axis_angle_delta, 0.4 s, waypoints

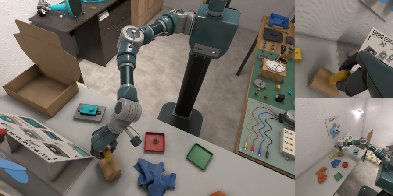R 760 -229 951, 0 0 -100, 76 -66 0, 22, tips 15 27 124, 23 63 125, 6 64 125, -10 40 63, -21 39 57. Base. Camera 1000 -4 1645, -62 -20 -76, -36 93 5

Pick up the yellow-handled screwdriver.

position: 0.0 0.1 4.9; rotation: 0.04 0.37 -0.93 0.4; gripper: 0.8; thumb: 0.2 2.0 -0.6; index: -0.2 -1.0 -0.3; middle: -0.1 -1.0 -0.4; ring: 0.0 0.1 -0.5; little: 0.0 0.1 -0.4
base: 0.1 0.0 0.0
